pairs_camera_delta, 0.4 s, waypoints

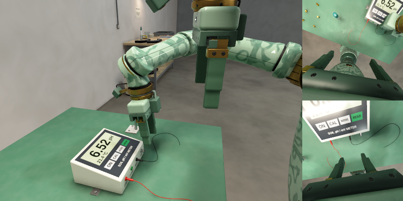R -4 101 560, 17 93 32, 29 -36 89, 51. L 93 -24 328, 1 92 39, 12 -39 91, 110. Camera 448, -1 -92 -39

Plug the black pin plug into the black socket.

done
